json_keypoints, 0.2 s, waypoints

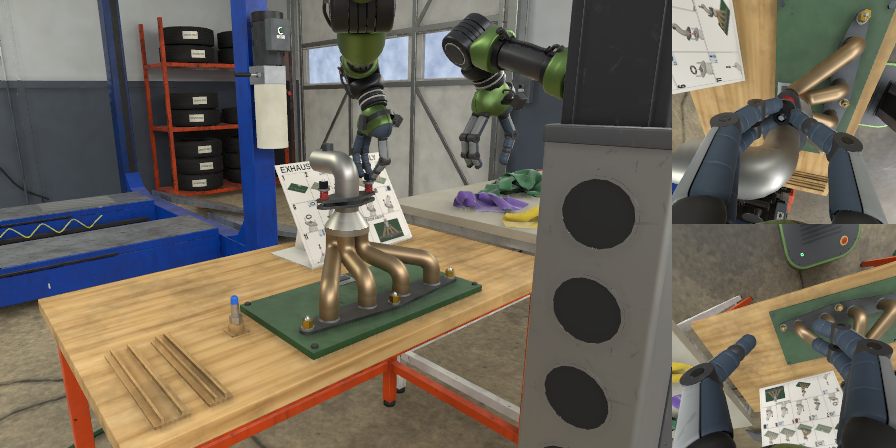R 289 -300 321, 0 1 -100, 18 98 0, 62, tips 0 -40 145, 12 39 146, -12 39 147. L 529 -190 279, 18 -1 -98, -98 3 -18, 9, tips 0 13 144, 12 -10 146, -12 -14 146. Base. Camera -313 571 453, 76 -60 -25, -62 -78 -1
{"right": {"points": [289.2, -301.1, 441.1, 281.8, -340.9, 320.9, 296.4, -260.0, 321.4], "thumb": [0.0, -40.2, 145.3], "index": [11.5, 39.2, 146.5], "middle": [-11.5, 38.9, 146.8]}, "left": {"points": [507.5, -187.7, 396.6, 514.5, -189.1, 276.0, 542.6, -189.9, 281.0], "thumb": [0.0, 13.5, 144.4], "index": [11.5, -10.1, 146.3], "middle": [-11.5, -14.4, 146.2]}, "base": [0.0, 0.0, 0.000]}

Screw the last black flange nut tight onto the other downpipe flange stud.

{"right": {"points": [289.7, -301.0, 441.1, 282.2, -341.0, 320.9, 296.8, -259.9, 321.3], "thumb": [0.0, -40.5, 145.3], "index": [11.5, 39.0, 146.8]}, "left": {"points": [513.0, -174.2, 396.7, 521.0, -180.6, 276.8, 536.6, -192.6, 280.1], "thumb": [0.0, 1.2, 139.4], "index": [11.5, -0.7, 142.2], "middle": [-11.5, -1.9, 141.2]}, "base": [0.2, 0.0, 0.000]}
